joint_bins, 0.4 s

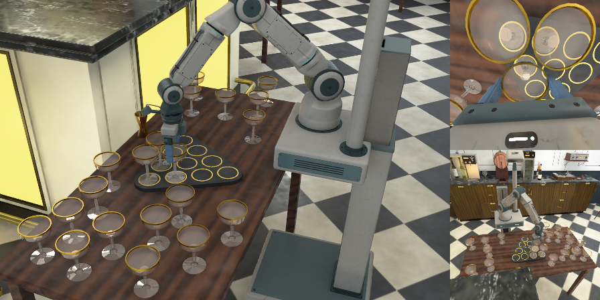R joints -27 41 9 101 -9 39 30, 500 287 125, 0 0 -100, 17 -99 0, 87. Torso joints 595. Base. Camera -89 1542 1015, 26 -80 -54, -95 -31 1

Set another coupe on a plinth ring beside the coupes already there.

128 128 128 129 128 127 128 226 128 128 128 128
